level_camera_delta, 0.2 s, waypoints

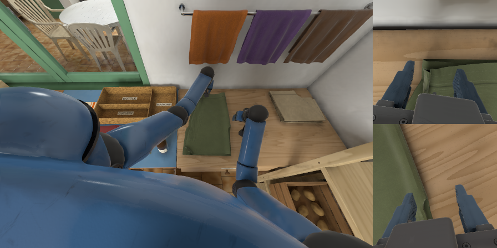R 313 631 396, 10 89 44, 97 0 -23, 60. L 129 673 671, 7 93 37, 98 0 -18, 60. Base. Head 22 60. Camera 1537, 0 87 50, 100 0 0

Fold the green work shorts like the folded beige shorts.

R500500500 L506500494500503500500 B506487514 E500499
